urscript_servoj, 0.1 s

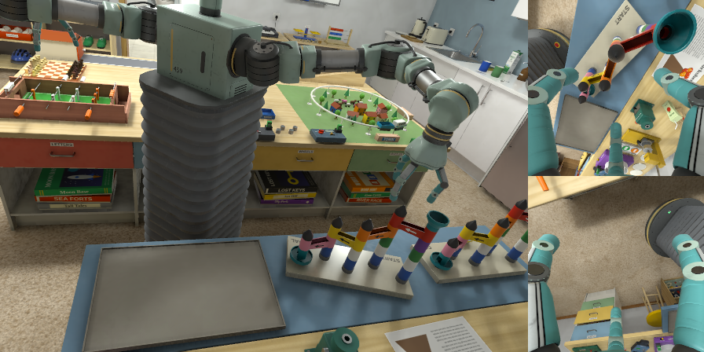R joints 96 25 74 115 35 124 -95, 164 -587 368, 0 0 -100, 0 100 0, 142, tips 0 -82 147, 71 41 147, -71 41 147. L joints 69 127 -77 91 -111 105 30, 73 706 334, -1 -1 -100, -14 99 -1, 103, tips 0 60 146, 52 -30 147, -52 -30 147. Torso joints 443. Base. Camera 906 669 777, -76 -33 -55, -50 85 17
servoj([1.6786, 0.4299, 1.2848, 2.0094, 0.6191, 2.1701, -1.6577]) # right
rq_move(0) # right
set_thumb([0.000, -0.082, 0.147]) # right
set_index([0.071, 0.041, 0.147]) # right
set_middle([-0.071, 0.041, 0.147]) # right
servoj([1.2071, 2.2095, -1.3379, 1.5891, -1.9336, 1.8407, 0.5258]) # left
rq_move(70) # left
set_thumb([0.000, 0.060, 0.146]) # left
set_index([0.052, -0.030, 0.147]) # left
set_middle([-0.052, -0.030, 0.147]) # left
set_torso([0.443])
set_base([0.000, 0.000, 0.0000])

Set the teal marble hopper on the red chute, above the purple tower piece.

halt
